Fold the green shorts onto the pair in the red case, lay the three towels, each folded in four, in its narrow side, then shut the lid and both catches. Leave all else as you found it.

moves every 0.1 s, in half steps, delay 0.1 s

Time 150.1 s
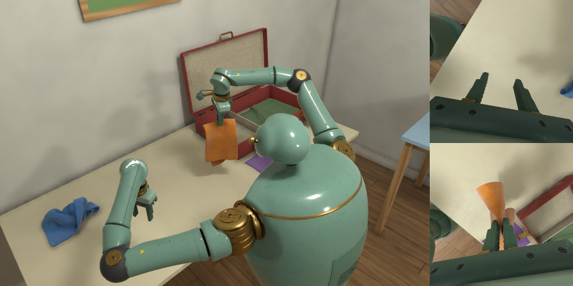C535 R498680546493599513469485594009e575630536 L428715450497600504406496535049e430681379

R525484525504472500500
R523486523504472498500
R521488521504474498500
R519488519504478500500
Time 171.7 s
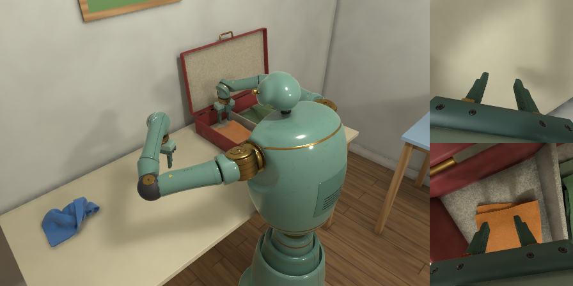C535 R503742649497600504585501553048e570671620 L437715522497600503406496534049e440681451

R498536498
R500532500
R502524500
R502512500
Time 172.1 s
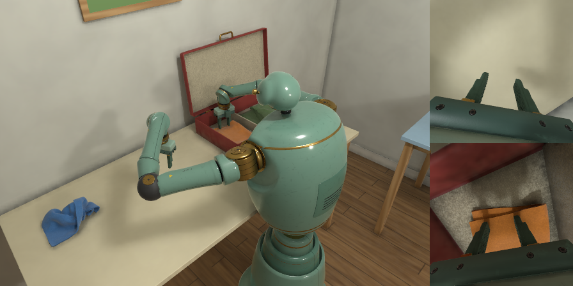C535 R503750649497600503585501552045e568676618 L437715522497600503406496534049e440681451

R500504500
hold
hold
hold
hold
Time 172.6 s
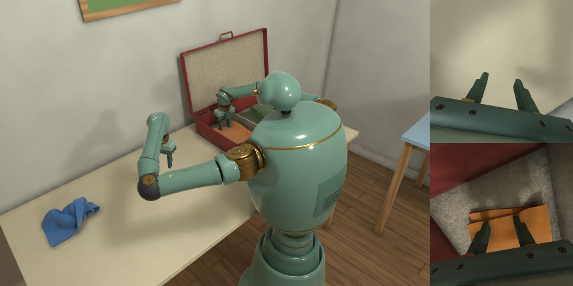C535 R503752649497600504585500552045e568677618 L437715522497600503406496534049e440681451

hold
R500502500
R500504500
hold
hold
R500504500
hold
hold
R500504500
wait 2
R500506500
hold
R500504500
R500504502500500500492
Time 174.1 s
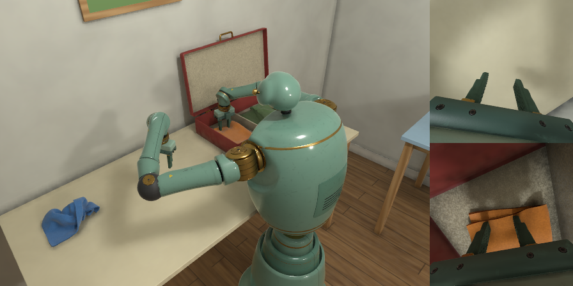C535 R503753649497600504585500552045e568678618 L437715522497600504406496534049e440681451

hold
hold
hold
R500506498500498500495
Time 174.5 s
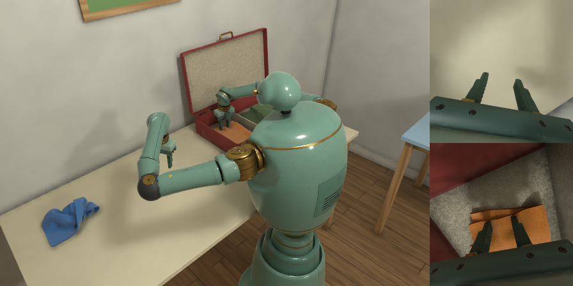C535 R503752649498600504585500552037e568678618 L437715522497600504406496534049e440681451

hold
hold
hold
R500504498500500502493
hold
